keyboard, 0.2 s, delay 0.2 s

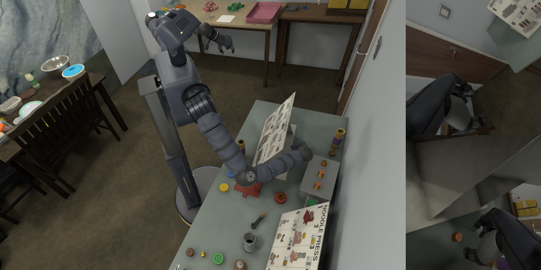R 364 1100 753, 41 91 10, -24 0 97, 22, tips 15 21 124, 15 72 126, 6 44 74, -10 40 66, -21 39 59. L 36 791 1388, 11 91 40, -96 0 27, 32, tips 15 -15 124, 15 -79 126, 6 -43 74, -10 -41 66, -22 -39 59. Base. Camera 1963, -12 74 66, 99 15 0

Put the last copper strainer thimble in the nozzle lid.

L> x1
